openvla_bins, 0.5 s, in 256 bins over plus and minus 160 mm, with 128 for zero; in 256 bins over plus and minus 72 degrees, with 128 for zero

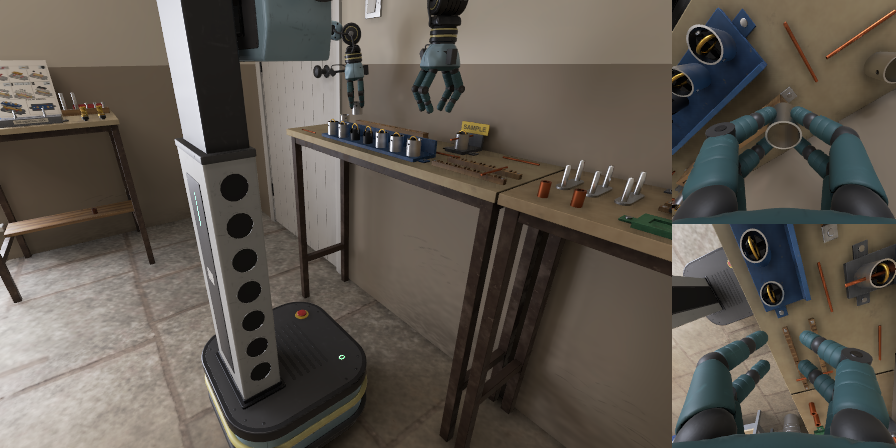R 240 -285 835, 0 90 43, 96 -12 24, 32, tips 19 -24 131, 19 24 131, -19 24 131, -19 -24 131. L 76 -437 1252, 11 90 43, 10 -44 89, 14, tips 19 14 130, 19 -15 131, -19 -18 131, -19 17 131. Base. Camera 1063, -1 -90 -43

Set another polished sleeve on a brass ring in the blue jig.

128 128 128 128 128 128 73 128 128 128 128 128 128 128 128 128 128 128 128 121 165 39 129 170 148 0 128 128 128 128 128 128 128 129 128 128 128 128 128 128 128
